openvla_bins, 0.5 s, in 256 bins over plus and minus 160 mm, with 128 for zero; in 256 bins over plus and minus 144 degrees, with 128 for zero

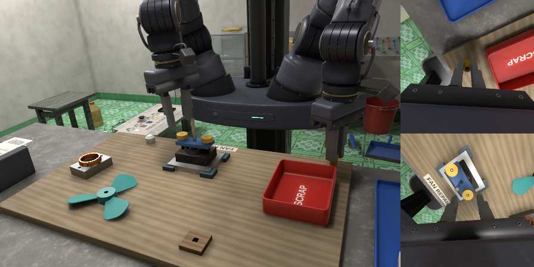R -46 -34 734, 16 92 36, -79 34 -51, 37. L 279 41 666, 9 91 40, -82 29 -49, 15. Base. Camera 386, -9 -91 -40

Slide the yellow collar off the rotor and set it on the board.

128 134 132 128 128 128 87 127 128 128 128 128 128 0 128 128 128
